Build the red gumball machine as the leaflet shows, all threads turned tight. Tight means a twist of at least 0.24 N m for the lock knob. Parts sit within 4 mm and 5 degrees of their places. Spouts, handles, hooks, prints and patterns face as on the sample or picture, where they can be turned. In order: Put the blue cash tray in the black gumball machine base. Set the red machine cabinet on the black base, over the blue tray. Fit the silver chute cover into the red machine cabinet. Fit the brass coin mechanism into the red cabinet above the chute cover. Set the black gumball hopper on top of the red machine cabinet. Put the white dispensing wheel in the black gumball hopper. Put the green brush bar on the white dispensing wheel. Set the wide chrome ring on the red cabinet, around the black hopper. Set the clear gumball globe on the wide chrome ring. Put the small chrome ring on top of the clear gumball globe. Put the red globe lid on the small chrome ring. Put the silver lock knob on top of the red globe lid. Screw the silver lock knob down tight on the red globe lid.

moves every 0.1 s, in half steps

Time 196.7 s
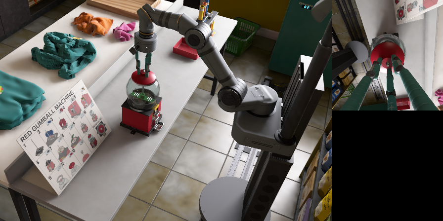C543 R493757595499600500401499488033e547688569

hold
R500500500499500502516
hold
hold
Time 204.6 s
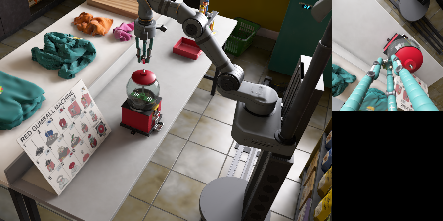C543 R492750613500600500588500453032e545689592

R503432416500448500500
R504448422501456498500
R502476434499462498500
R500504448499468498500
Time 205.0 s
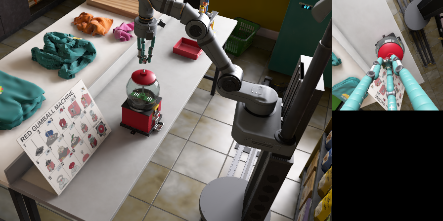C543 R493742598500600501598500482032e547685584

R503520470498478499500
R501522488498486499500
R501514498
R500506500500498500500
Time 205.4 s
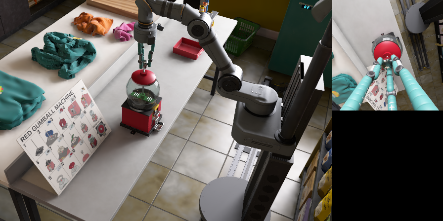C543 R493745595501600500600499491032e549683582

hold
hold
hold
hold
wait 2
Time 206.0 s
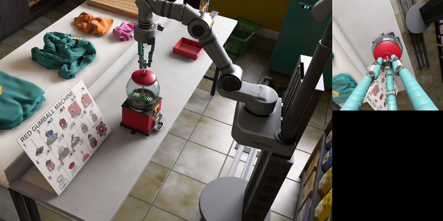C543 R493745595501600500600499491032e549683581

R500500500499500502500
hold
R499502502501500502500
R499506502
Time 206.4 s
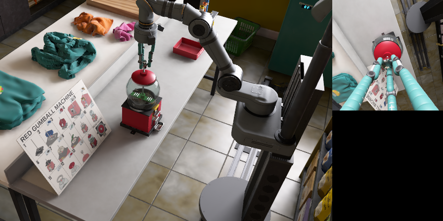C543 R493746595499600500600501491032e550682581

R500508500
R500510500
R498510499
R500510500e500498492
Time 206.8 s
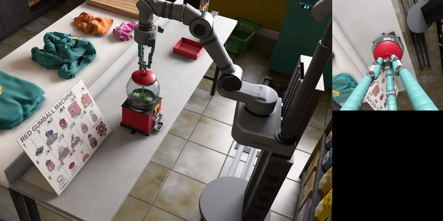C543 R493748595499600501600501491032e550682581

R500510500
R501510498
R500510500
R500508500
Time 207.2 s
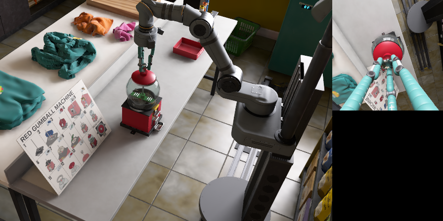C543 R493750595499600501600501491032e550682580

R500510500
R500512500
R500500500
hold
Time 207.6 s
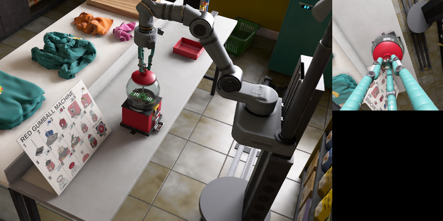C543 R493750595499600501600501491032e550682580

hold
hold
hold
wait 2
R500500500500506500500
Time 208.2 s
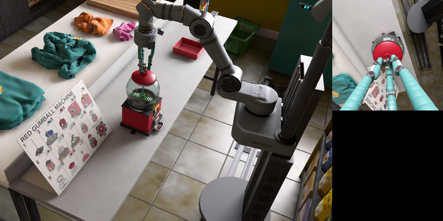C543 R493750595499600501600501491032e551682580

R500500500500544500500
R500500500500586500500
R500500500500604500500
R500502500499608502500
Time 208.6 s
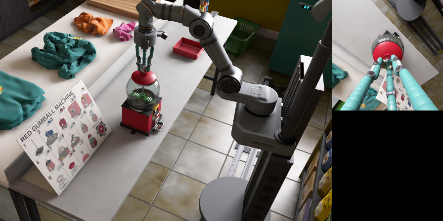C543 R493750595499600501583501444032e550682579

R500502500499608502500
R500502500498608499500
R500502500498610499500
R501502498500610500500
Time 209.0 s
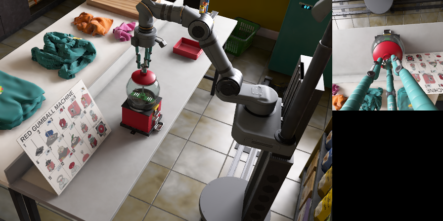C543 R493750595499600501516501401032e549682577

R501502498499608502500
R499502498498608501500
R499502498498610501500
R499502498499610502500
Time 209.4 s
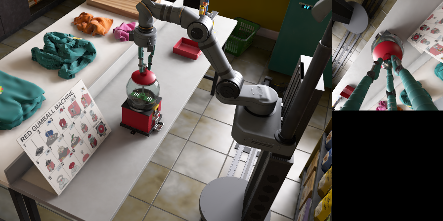C543 R493750595500600501440500420032e548683575

R499502498499608502500
R499502498499608502500
R499502498499608502500e496510484
R499502498499610502500
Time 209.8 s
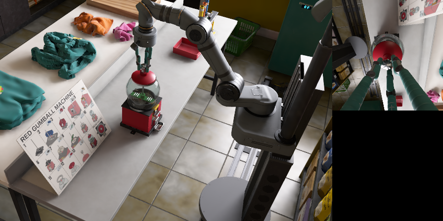C543 R493750595500600501401500487032e547685572

R497502497499610502500
R497502497499608502500
R496502499499608502500
R496502499499608502500
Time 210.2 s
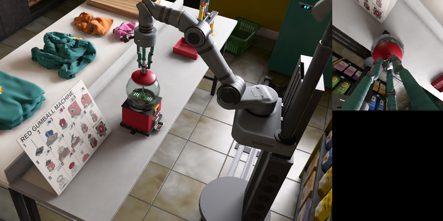C543 R493751595500600500422500563032e546687571

R496502499501608502500
R496500499499610502500
R496500499500610500500
R496500499500608500500
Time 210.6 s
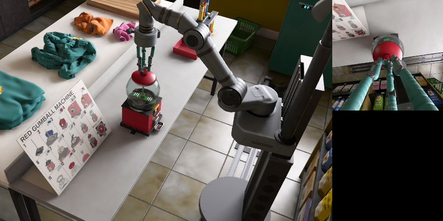C543 R493751595499600500492500600032e545689570

R496500499500608500500e491522493
R496500499500602500500
R496500499500564500500
R496500499500524500500
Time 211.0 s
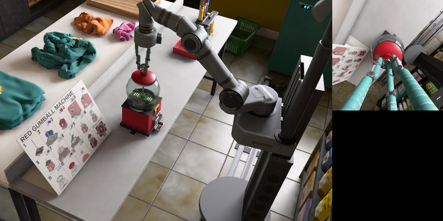C543 R493751595499600500556500583032e544693569

hold
hold
R498502499500498500511
hold
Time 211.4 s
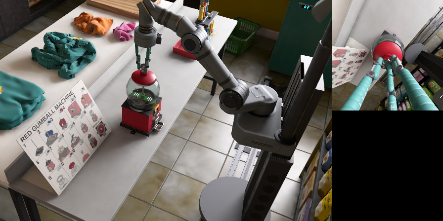C543 R493751595499600500558500582034e544693569

R498500499
hold
R499498502500494500500
R500500500500456500500
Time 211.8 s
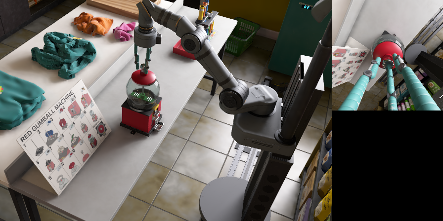C543 R493751595499600500556500583043e544693569

R500502500500416500500
R500500500500398500500
R500500500499396502500
R500500500499394502500
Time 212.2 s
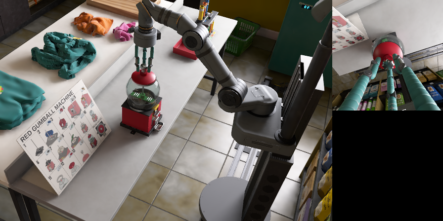C543 R493751595499600500491500600043e545689570

R500500500502394501500
R500500500502394501500
R500500500500394500500
R500498500500394500500
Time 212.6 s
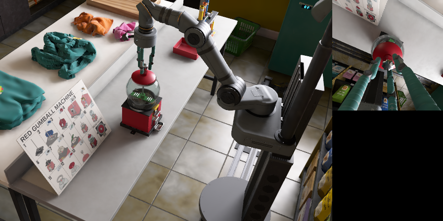C543 R493751595499600501423499564043e546686571

R499498502500394500500
R500500500500394500500e503494505
R500500500500394500500
R500500500500394500500
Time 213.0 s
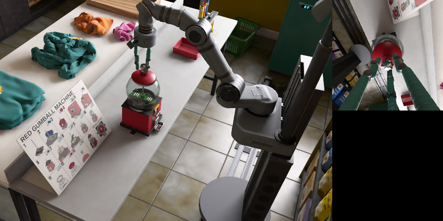C543 R493751595499600501400499491043e547685572

R500500500500394500500
R502502501500394500500
R500500500500394500500
R500498500500396500500
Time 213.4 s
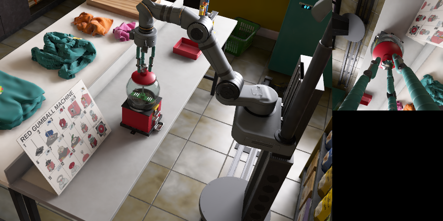C543 R493751595499600501436500423043e549683574

R500500500500396500500
R500502500500394500500
R500500500500394500500
R500500500500394500500
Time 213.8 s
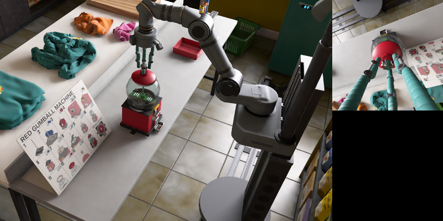C543 R493751595499600501509501400043e550682577

R500500500500394500500
R500500500500394500500
R500500500500394500500
R500500500501394498500
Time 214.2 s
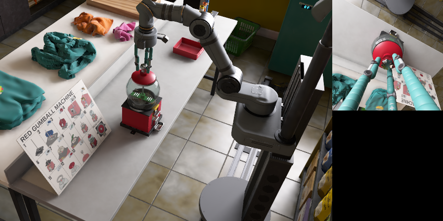C543 R493751595499600500577501436043e551681579

R500500500501396498500
R500500500500396500500
R501500502500402500500
R502500501500438500500
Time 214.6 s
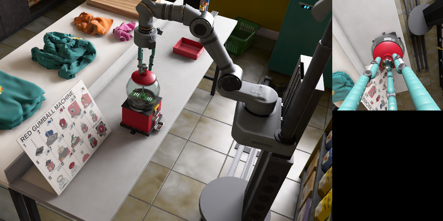C543 R493751595499600500600501507043e551682581

R500500500500476500500
hold
R500500500500500500478
hold
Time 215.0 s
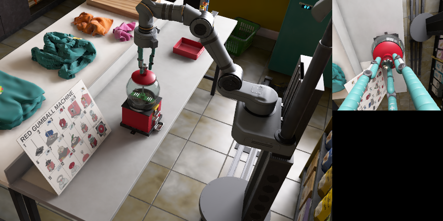C543 R493751595499600500598501518043e551682582

hold
hold
hold
hold
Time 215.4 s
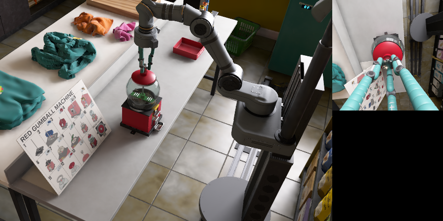C543 R493751595499600500598501517032e551682582

hold
hold
R500500500500508500500
R498500499500544500500e497500489
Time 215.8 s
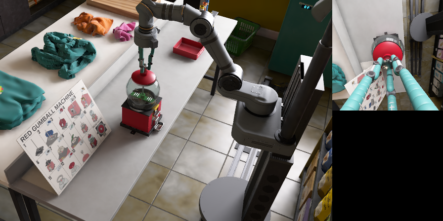C543 R493751595499600500599501515032e551682582

R498500499500584500500
R498500499500602500500
R498500499499604502500
R498500499499604502500
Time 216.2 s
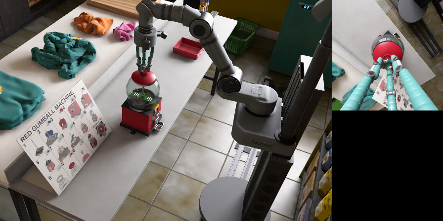C543 R493751595499600500586501450032e550682579

R498500499500606500500
R498500499500606500500
R498500499499606502500
R498500499499606502500
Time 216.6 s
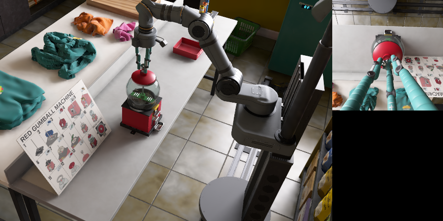C543 R493751595499600500526501403032e549682577

R498500499499606502500
R498500499499604502500
R498500499499604502500
R498500499499606502500
